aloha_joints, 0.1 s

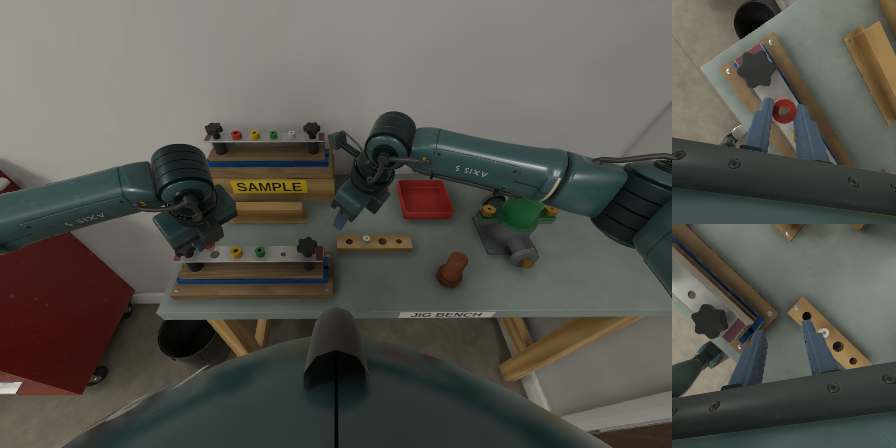R joints 75 27 -83 97 -108 73 14, 490 -19 142, 19 27 -94, 83 -56 1, 38. L joints 68 51 -78 119 -124 100 110, 434 244 137, 24 26 -93, 71 -71 -1, 23. Torso joints 490. Base. Head 0 49. Camera 108 0 555, 66 0 -75, 0 -100 0
[1.180, 0.891, -1.367, 2.082, -2.171, 1.738, 1.912, 0.21, 1.314, 0.465, -1.455, 1.697, -1.888, 1.269, 0.252, 0.35, 0.490, 0.000, 0.000, 0.000, 0.001, 0.852]

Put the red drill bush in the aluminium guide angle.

[1.152, 0.891, -1.381, 2.071, -2.205, 1.706, 1.913, 0.00, 1.260, 0.558, -1.468, 1.707, -1.940, 1.218, 0.287, 0.40, 0.490, 0.000, 0.000, 0.000, 0.003, 0.850]
